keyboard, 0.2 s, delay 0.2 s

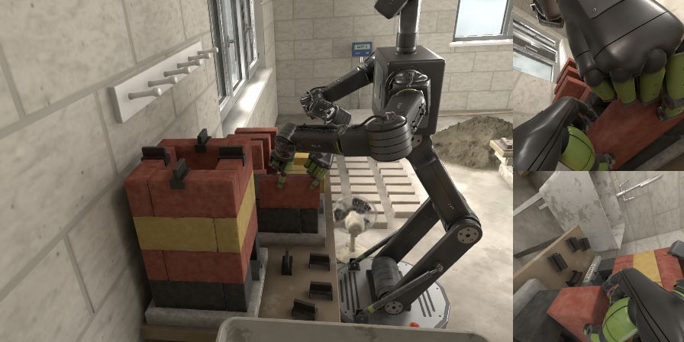R 141 587 1095, -47 88 7, -16 -1 -99, 31, tips 15 17 125, 15 80 125, 6 45 63, -10 43 56, -22 42 51. L 38 584 1109, -29 95 5, -16 0 -99, 32, tips 17 -15 125, 17 -78 126, 6 -45 63, -10 -43 56, -22 -42 51. Base. Camera 813, -3 44 90, 100 7 0

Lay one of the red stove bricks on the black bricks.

R> d1 w1 z3 thumb -2 -16 2 index -1 15 1 L> z2 thumb 2 15 2 index 0 -16 2
